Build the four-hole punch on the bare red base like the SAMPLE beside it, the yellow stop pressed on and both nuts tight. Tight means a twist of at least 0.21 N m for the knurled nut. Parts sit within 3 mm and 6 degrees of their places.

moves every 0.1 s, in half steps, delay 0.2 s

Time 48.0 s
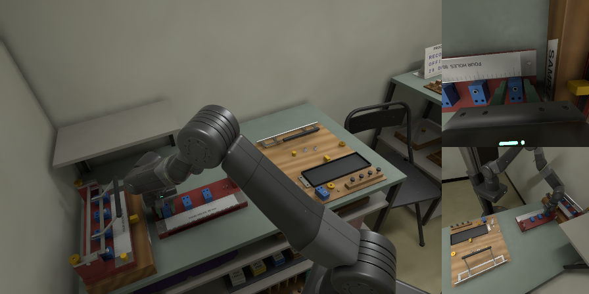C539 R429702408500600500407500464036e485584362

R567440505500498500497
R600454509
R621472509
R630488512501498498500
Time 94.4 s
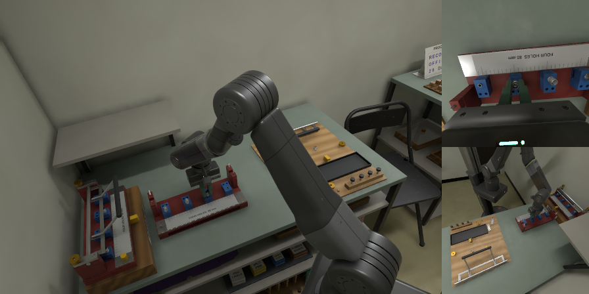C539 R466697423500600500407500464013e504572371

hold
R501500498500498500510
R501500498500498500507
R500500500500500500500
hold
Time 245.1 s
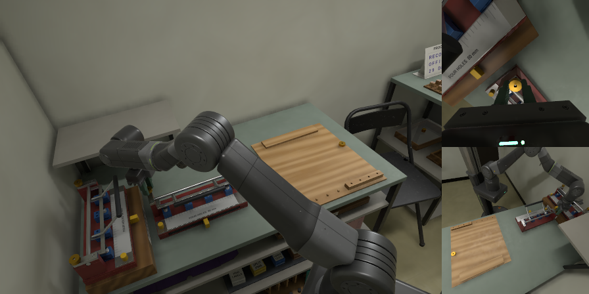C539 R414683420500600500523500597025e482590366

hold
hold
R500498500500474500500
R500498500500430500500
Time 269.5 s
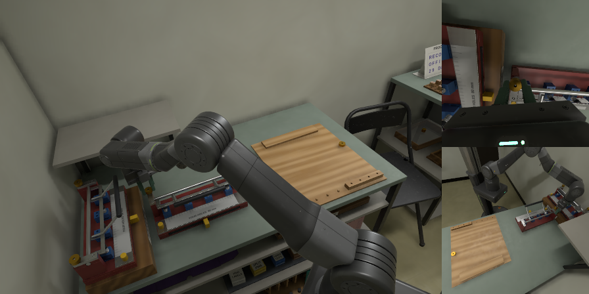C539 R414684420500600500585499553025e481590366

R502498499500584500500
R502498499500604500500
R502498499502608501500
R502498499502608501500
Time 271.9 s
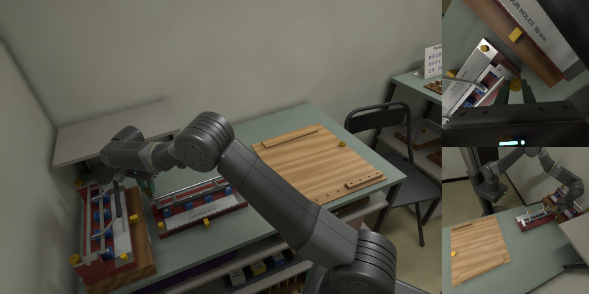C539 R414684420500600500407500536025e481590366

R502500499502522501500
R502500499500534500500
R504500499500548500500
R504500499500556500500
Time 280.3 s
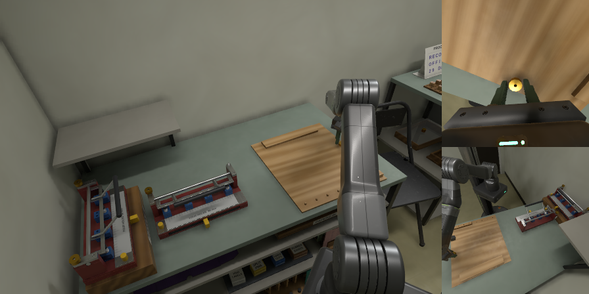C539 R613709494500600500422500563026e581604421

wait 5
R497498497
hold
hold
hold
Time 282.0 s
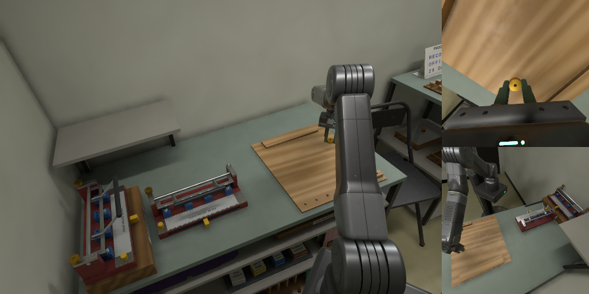C539 R594698487500600500407500536025e571590414

R394474458498432501500
R397474461500432500500
R401476462500430500500
R403476463500430500500
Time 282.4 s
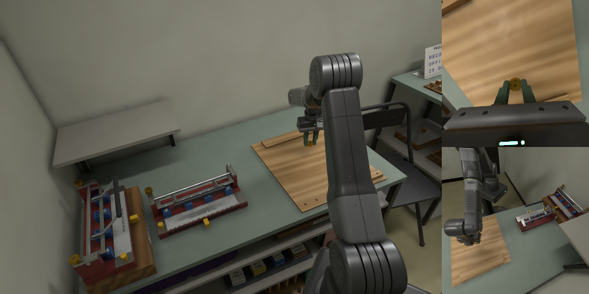C539 R570692479500600500401500487025e558579406

R404476465499432502500
R405476463499432502500
R403476463500432500500
R401476462500432500500
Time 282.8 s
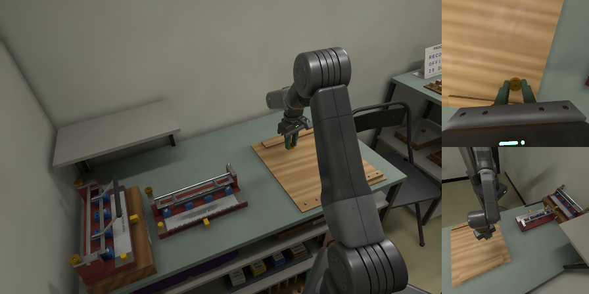C539 R549687471500600500421500439025e548573398

R401474462500430500500
R399474461500430500500
R393472460500432500500
R390472457498432501500
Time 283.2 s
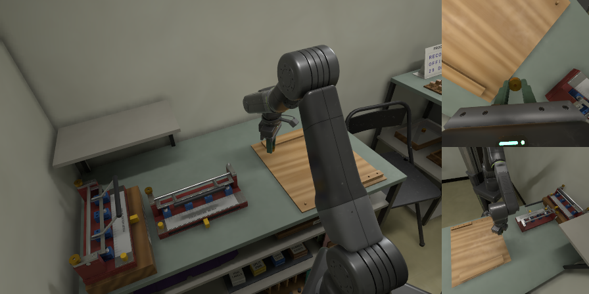C539 R527682463501600500461500408025e538568391

R386472455498436501500
R387474458500440500500
R399484461502452501500
R416496467499464502500
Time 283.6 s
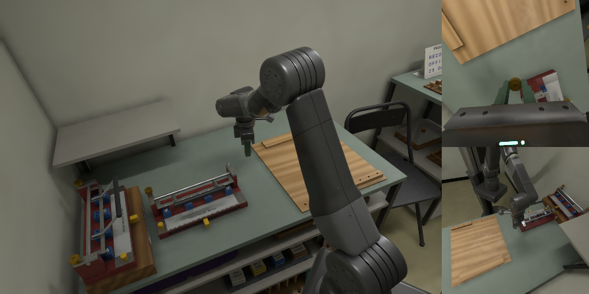C539 R503677455501600499509499400025e528566383

R444512477499480502500
R470522487
R490516493
hold
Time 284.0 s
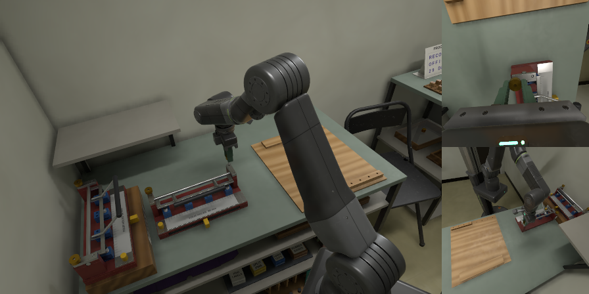C539 R487678449501600500532500405025e520567379

hold
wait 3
R502500499
hold
hold
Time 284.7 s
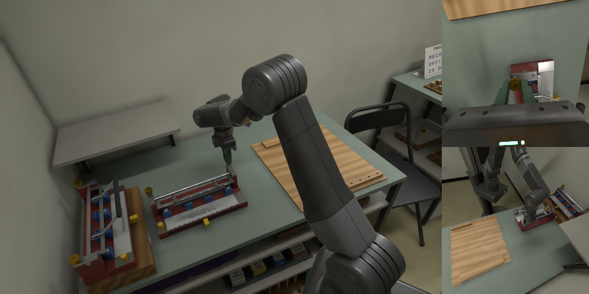C539 R487679449500600500531500405025e519568379

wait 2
R501502498
R501508498
R501510496
R501508496
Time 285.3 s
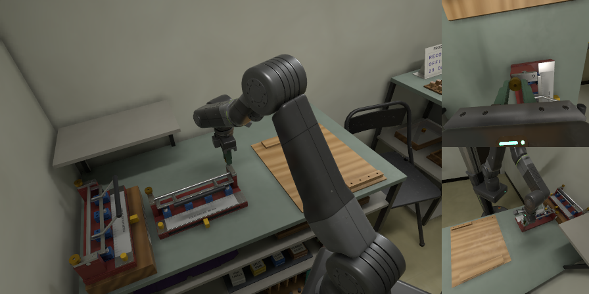C539 R487680449500600500531500405025e519568380

R501506498
R501506498
R501508498
hold
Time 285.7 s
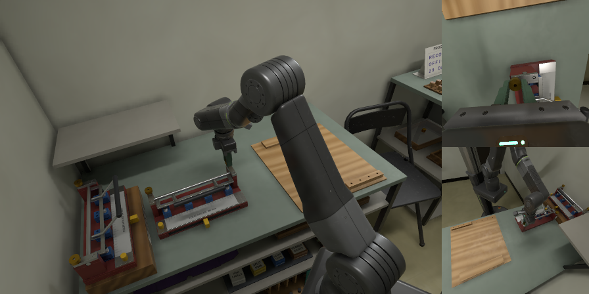C539 R487682449500600500531500405025e518569380

R501502496
R501498498
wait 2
R501498498502546501500
R501498498502592501500
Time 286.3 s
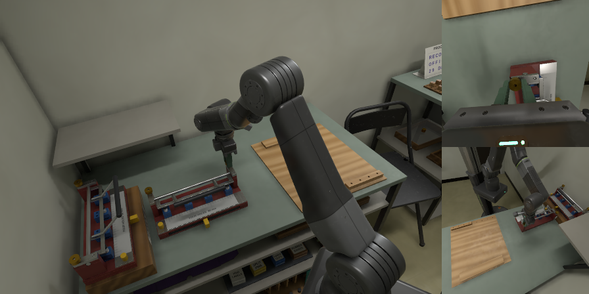C539 R487683449500600500531500405025e518569381

R501498496500610500500
R501498496500612500500
R501498496502612501500
R501498496502612501500
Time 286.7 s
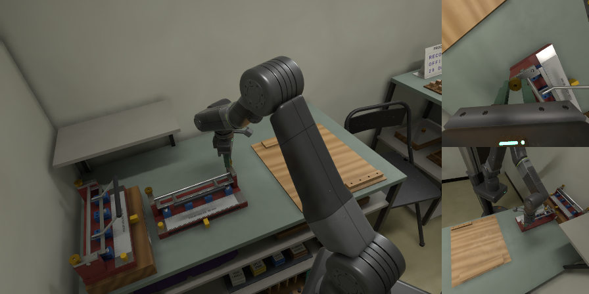C539 R487683449500600500479500402025e518569381

R502498494500612500500
R502498494500612500500
R500498494500612500500
R500498494500612500500
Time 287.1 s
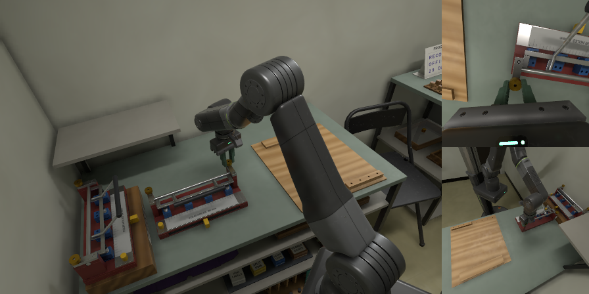C539 R487683449500600500414500450025e518569381

R500498494500612500500
R498498493500614500500
R498498493500614500500
R497498495500612500500
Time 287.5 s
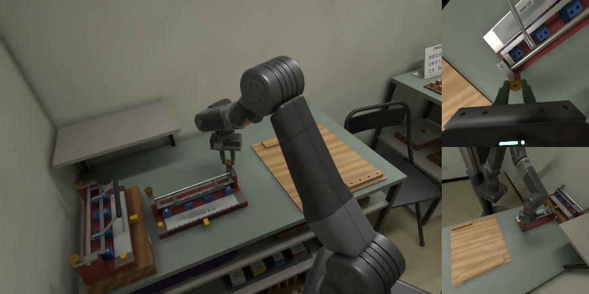C539 R487683449501600500404500530025e518569381

R497498495500612500500
R495498494502612501500
R495498494502612501500
R495500496501612502500
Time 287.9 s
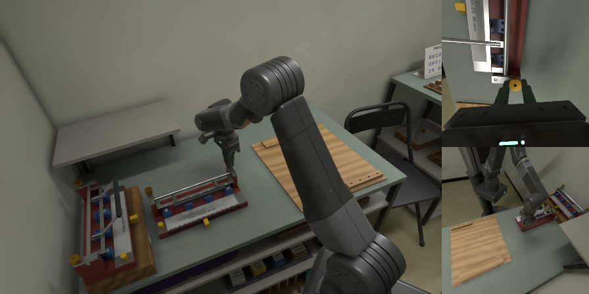C539 R488684449501600500458500591025e518569381

R495500496501612502500
R495500496502604501500
R494500498502566501500
R496498499502526501500
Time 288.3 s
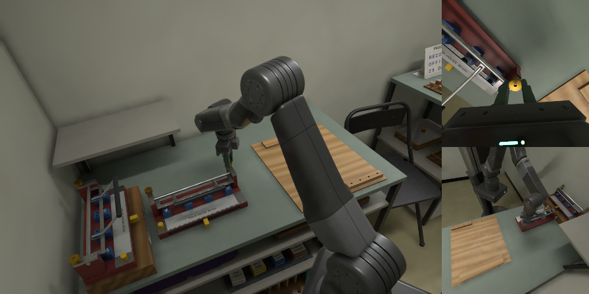C539 R488684449501600500538500592025e518569381

hold
hold
R501498498500500500500
hold
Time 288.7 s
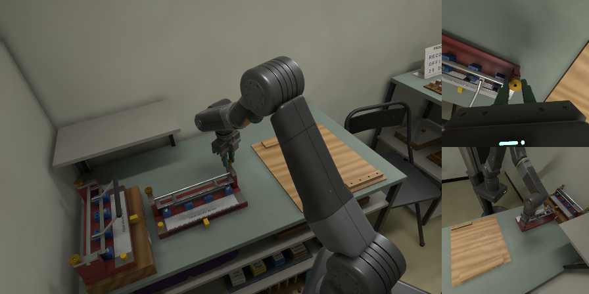C539 R487684448501600499564500577025e518569381

hold
hold
R501498498
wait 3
R501498498500500500510
R501498498500500500509
hold
hold
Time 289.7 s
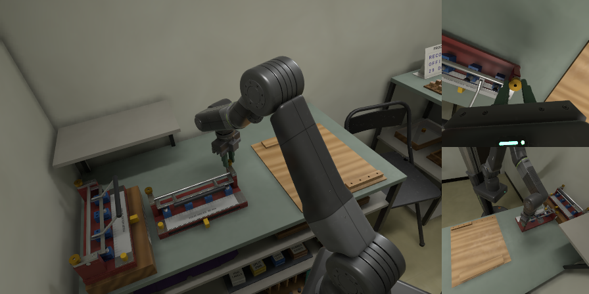C539 R487684448501600499565500576027e518569381

hold
R501498498502468501500
R499500498502422501500
R497500497500394500500
R499498498500388500500
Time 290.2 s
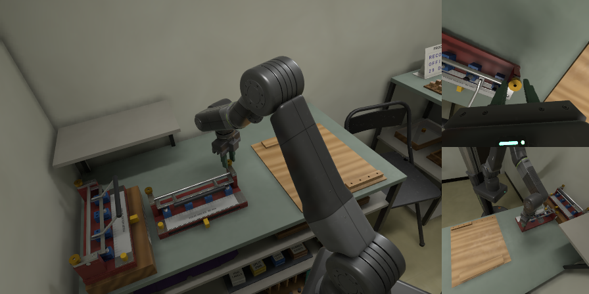C539 R487684449501600500558500582034e518569381

R501498498500386500500
R501498498500386500500
R501498498498386499500
R501498498498386499500
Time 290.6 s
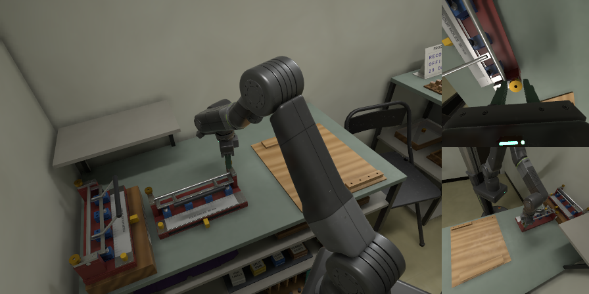C539 R487684449501600500481500598034e518569381

R501498498500384500500
R501498498499384502500
R501498498498386499500
R502498499500386500500
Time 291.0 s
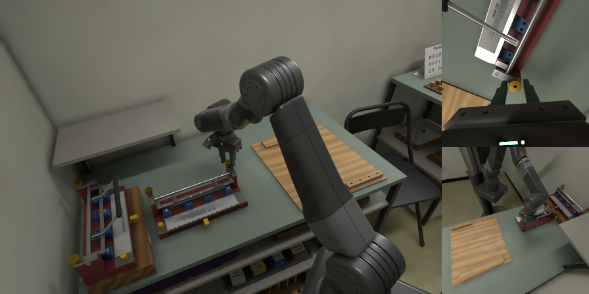C539 R487684449501600500414501551034e518569381

R501498496500386500500
R501496496500386500500
R501498498500386500500
R501498498500386500500
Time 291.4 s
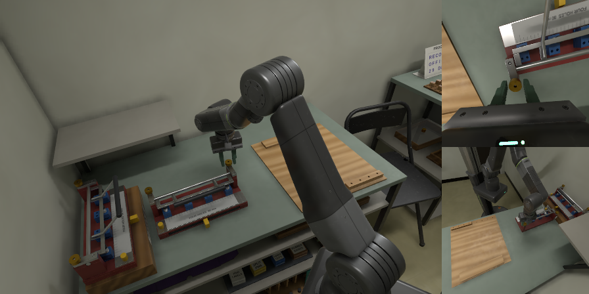C539 R487684449500600500405500469034e518569381

R501498498500386500500
R501498498500386500500
R501498498500386500500
R502498499500384500500
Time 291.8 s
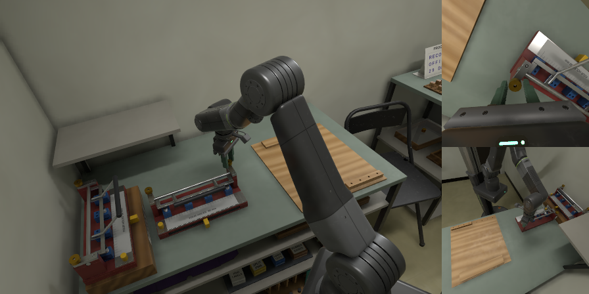C539 R487683449500600500460500408034e518569381

R501498498500384500500
R501498498501386498500
R501498496501386498500
R501498496500386500500
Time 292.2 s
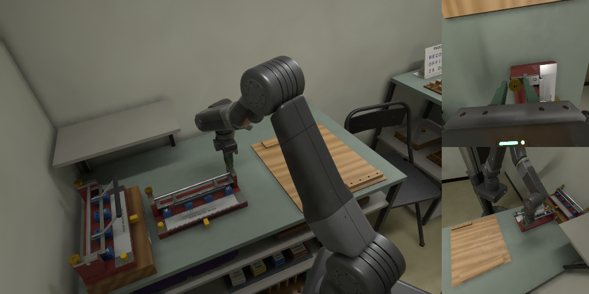C539 R487683449500600500542500409034e518569381

R501498498500386500500
R502498499500386500500
R501498498500414500500
R501498498500460500489
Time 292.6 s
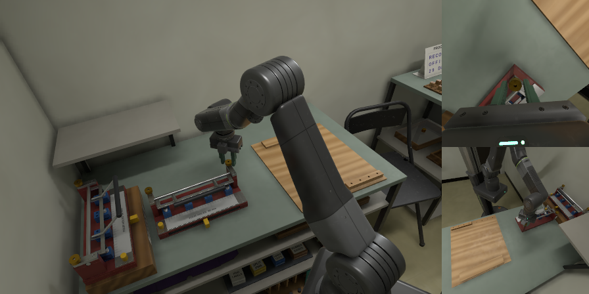C539 R487683449501600500596500471034e518569381

hold
hold
hold
hold
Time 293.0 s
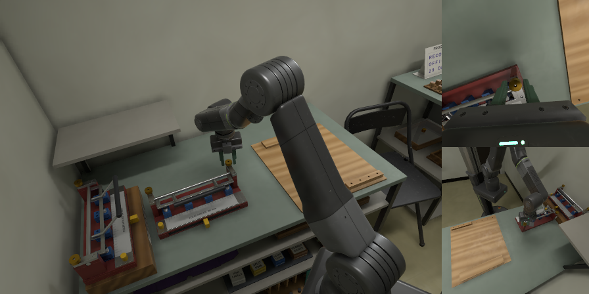C539 R487683449501600500600499510026e518569381

R501498496500530500497
R501498496500574500500
R501498496500604500500
R501498496500614500500
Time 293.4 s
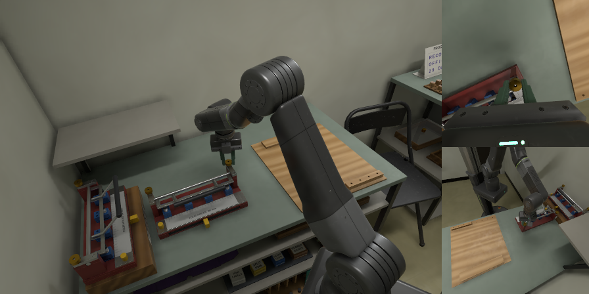C539 R487683449501600500600499494025e518569381

R501498496500614500500
R501498496502614501500
R501498496502616501500
R501498496500616500500
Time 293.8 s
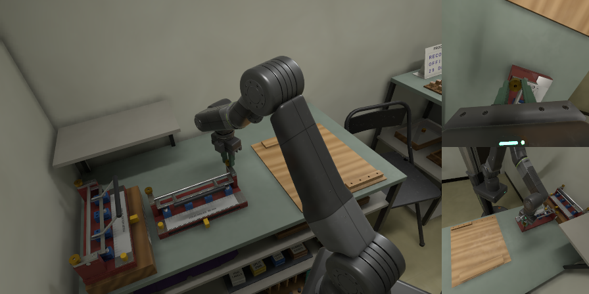C539 R487683449500600500563500422025e518569381

R501498496500614500500
R501498496500614500500
R501498496500614500500
R501498496500614500500
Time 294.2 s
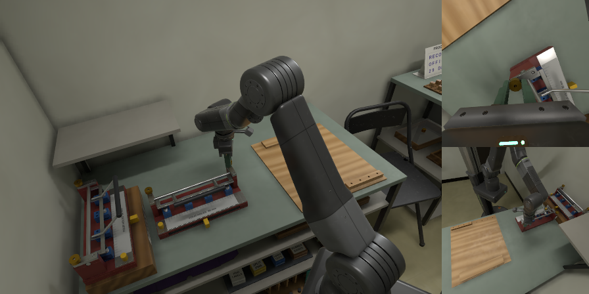C539 R487683449500600500484500401025e518569381

R501498496500614500500
R501498496502616501500
R501498496502616501500
R501498496500614500500
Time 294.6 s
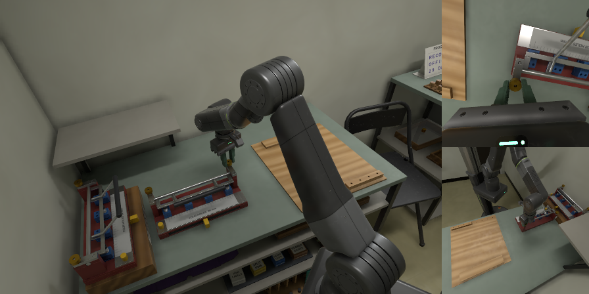C539 R487683449500600500415500447025e518569381

R501498496500614500500
R501498496500614500500
R501498496500614500500
R501498496500614500500
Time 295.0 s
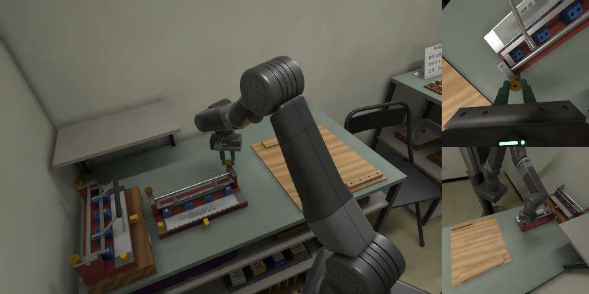C539 R487684449500600500404500528025e518569381

R501498496500616500500
R501498496500616500500
R501498496502614501500
R501498496502614501500
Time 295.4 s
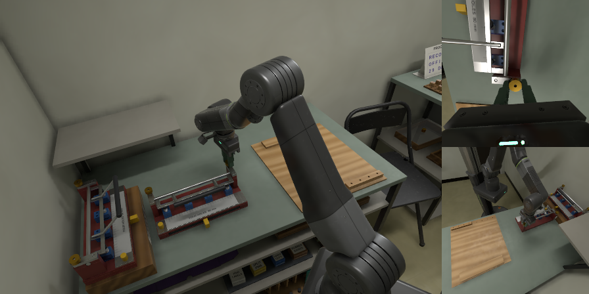C539 R487684449500600500458500591025e518569381

R501498496500614500500
R501498496500614500500
R501498496500586500500
R501498496500540500500
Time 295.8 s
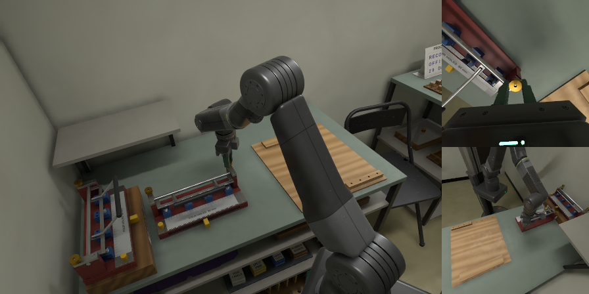C539 R487684449500600500539500592025e518569381

hold
hold
R501498496500500500508
hold
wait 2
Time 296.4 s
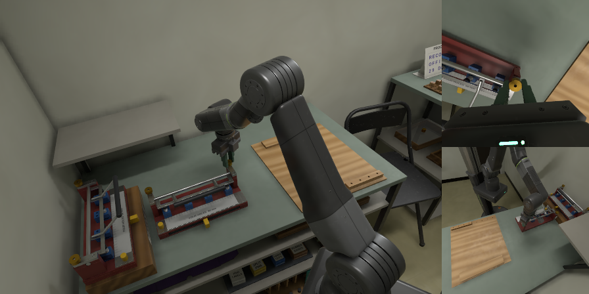C539 R487684449500600500564500577025e518569381

hold
hold
R501498498500488500500
R500498500500448500500
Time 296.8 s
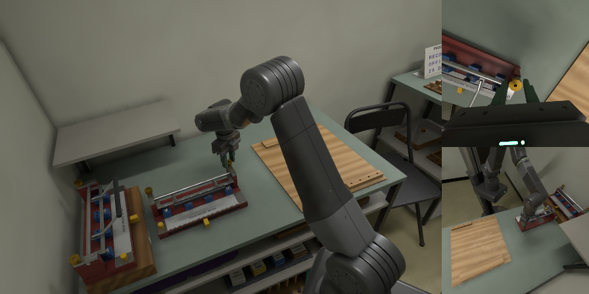C539 R487684448500600500564500577033e518569381

R501500498500408500500
R501500498500388500500
R501498498500386500500
R501498498500386500500
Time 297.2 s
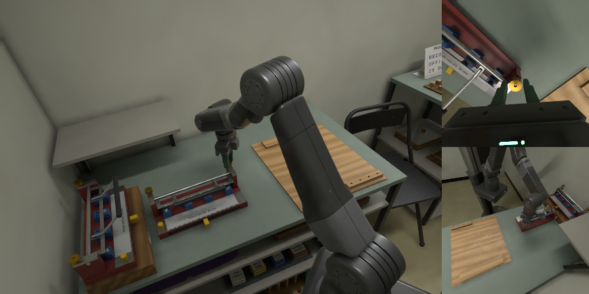C539 R487684449500600500523500597033e518569381

R501498498500386500500
R501498498500384500500
R501498498500384500500
R501498496500386500500
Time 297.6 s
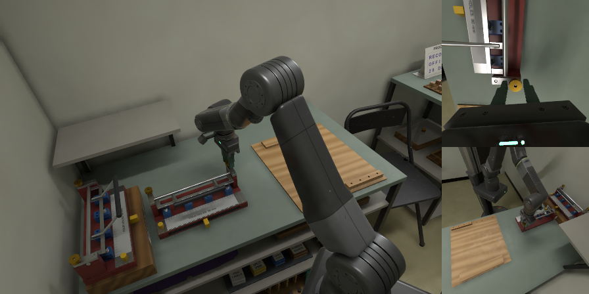C539 R487684449500600500442500582033e518569381

R501498496498386499500
R501498498498386499500
R501498498500386500500
R501498498500386500500
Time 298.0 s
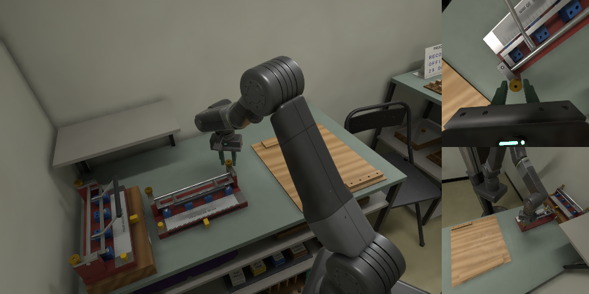C539 R487684449500600500401501511033e518569381

R501498498500386500500
R501498498500386500500
R503498497500386500500
R501498496500384500500
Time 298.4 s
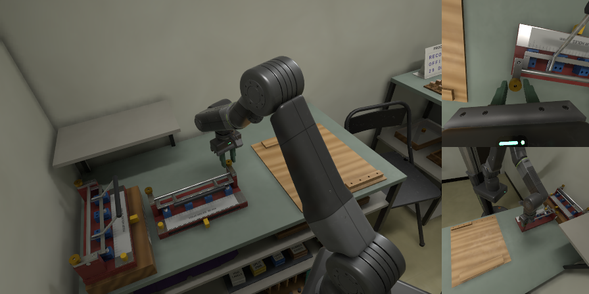C539 R487684449500600500426500433033e518569381

R501498498500384500500
R501498498500386500500
R501498498500386500500
R501498498500386500500
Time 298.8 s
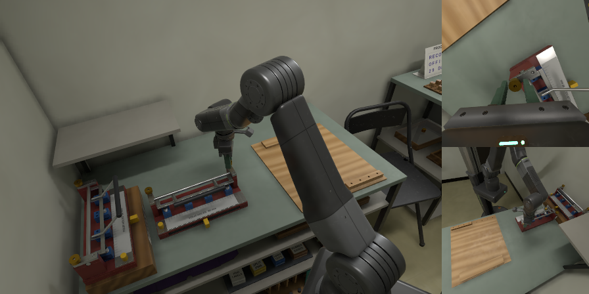C539 R487684449500600500502500400033e518569381

R501498498500386500500
R501500498500386500500
R501500498500386500500
R501498498500386500500
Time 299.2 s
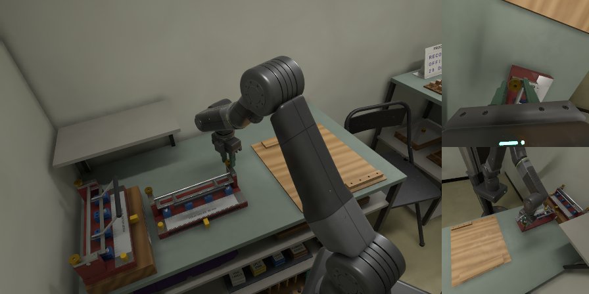C539 R487684449500600500576500435033e518569381

R501498496500396500500
R501498496500436500500
R501498498500478500489
hold
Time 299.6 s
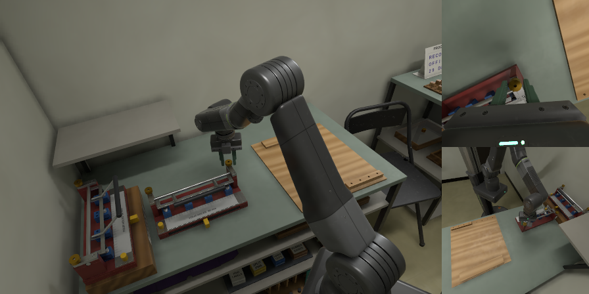C539 R487684449500600500600500506033e518569381

hold
hold
R501498496500510500500
R501498496500552500500
